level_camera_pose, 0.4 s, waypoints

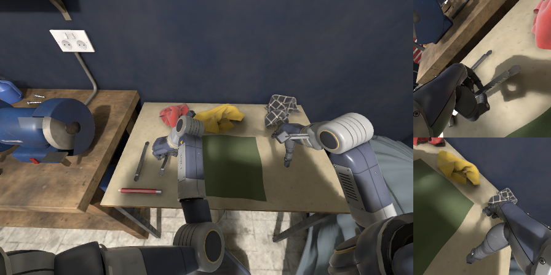R 253 457 332, 0 100 0, -5 0 100, 96, tips 15 -12 123, 21 106 124, 4 106 125, -13 107 122, -28 104 102. L -159 569 381, 0 100 1, 98 0 -22, 4, tips 18 -33 107, 18 -58 108, 6 -46 63, -10 -42 56, -22 -42 51. Base. Head -3 50. Camera 1401, 0 77 64, 100 0 0
R563614333500600500495500600096t500500500i500500500m500500500r500500500l500500500 L460642345500600501598500478004t500500500i500500500m500500500r500500500l500500500 B500500500 E500500

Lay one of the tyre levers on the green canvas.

L469639343500600500590500456000t501494496i502508496
